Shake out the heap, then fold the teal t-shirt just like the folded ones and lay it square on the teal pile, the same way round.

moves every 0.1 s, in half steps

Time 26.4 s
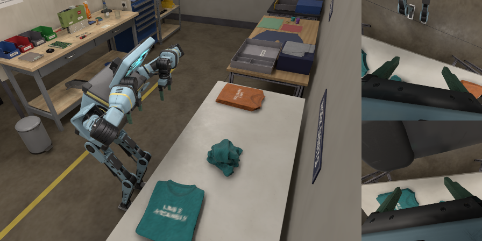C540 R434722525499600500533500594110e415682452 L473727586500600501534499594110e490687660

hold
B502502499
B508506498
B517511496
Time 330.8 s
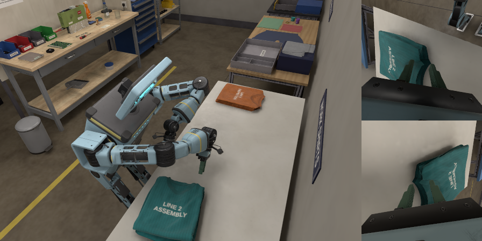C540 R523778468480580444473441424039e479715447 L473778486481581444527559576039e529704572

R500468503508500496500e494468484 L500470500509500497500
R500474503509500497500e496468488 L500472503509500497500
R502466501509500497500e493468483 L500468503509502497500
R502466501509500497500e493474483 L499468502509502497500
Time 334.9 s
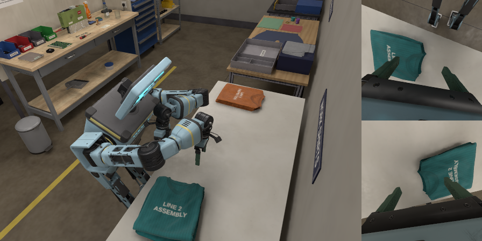C540 R521746466493598480467479408109e467693426 L470745484493598480533522592110e525708551

B469500500
R493496503501500498500 B460500500
B452500500
B445500500
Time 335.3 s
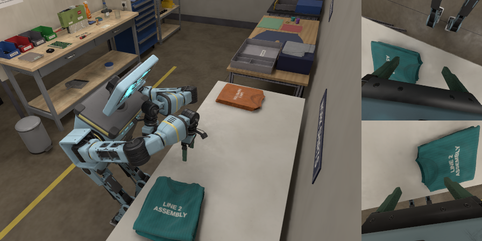C540 R503745474493598481467480408109e452693432 L453745492493598480533522592110e510708558

B440500500
B436500500
B434500500
B434500500
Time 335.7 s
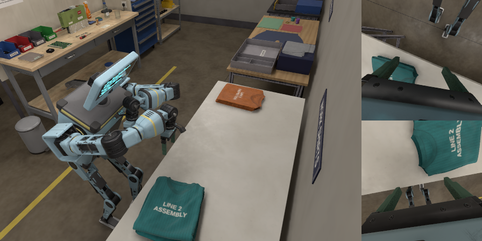C540 R477745486493598481467480408109e426693443 L426745504493598480533522592110e485708569

B436500501
B439500501
B444500500
B450500500
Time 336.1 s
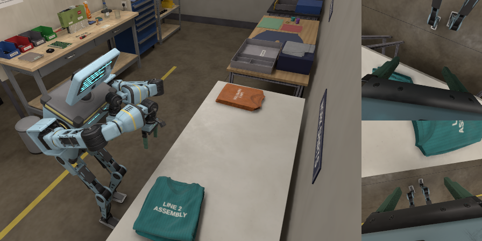C540 R452745497494598481467480408109e401693454 L402745515493598479533522592110e460708580

B457500500
B467500500
B476500500
L504502498502500501500 B486500500
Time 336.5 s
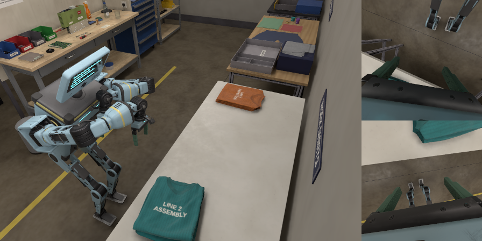C540 R440745502494598481467480408109e387693461 L389745520493598480533522592110e445708587

hold
L504500498
hold
hold
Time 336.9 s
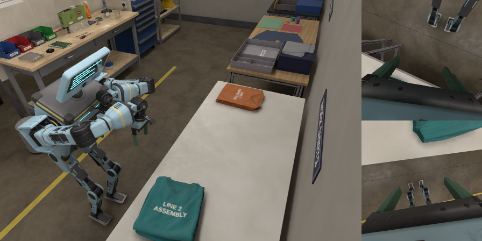C540 R440745502493598481467480408109e386693461 L390745520493598480533521592110e444708587

hold
hold
hold
hold
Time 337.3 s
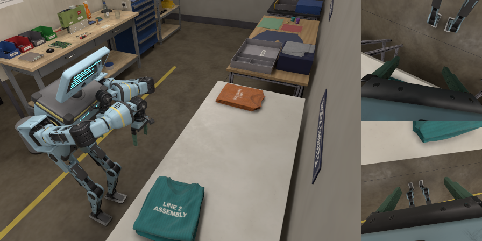C540 R440745502494598481467480408109e386693461 L390745520493598480533521592110e444708587

hold
hold
hold
hold
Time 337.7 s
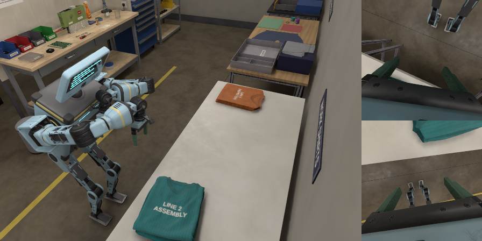C540 R440745502494598481467480408109e386693461 L389745520493598480533521592110e444708587

hold
hold
hold
hold
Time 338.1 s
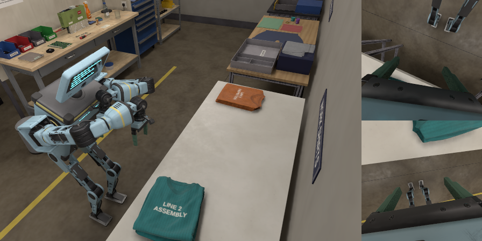C540 R440745502494598481467480408109e386693461 L389745520493598480533521592110e444708587

done
